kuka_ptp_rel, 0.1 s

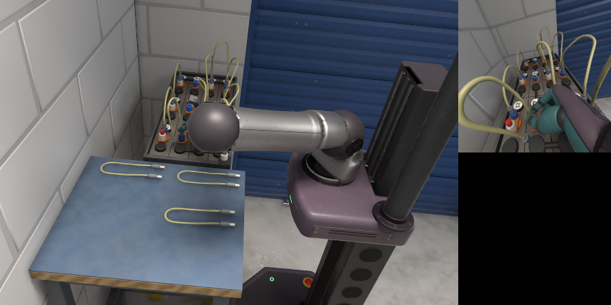R joints -29 74 -59 123 2 -23 138, 473 -284 66, 72 -24 -66, -31 -95 0, 0, tips 19 39 124, 18 55 127, 7 44 68, -10 40 60, -21 39 54. Torso joints 718. Base. Camera 332 763 792, -2 -79 -61, -100 -5 9

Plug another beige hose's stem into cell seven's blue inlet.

PTP_REL {A1 -0.02, A2 -0.46, A3 -0.17, A4 0.20, A5 -0.27, A6 0.05, A7 -0.15}
GRIP(0.3)
SET_middle({middle_x 0.0, middle_y 0.0, middle_z -0.9})
SET_ring({ring_x 0.0, ring_y 0.6, ring_z -1.3})
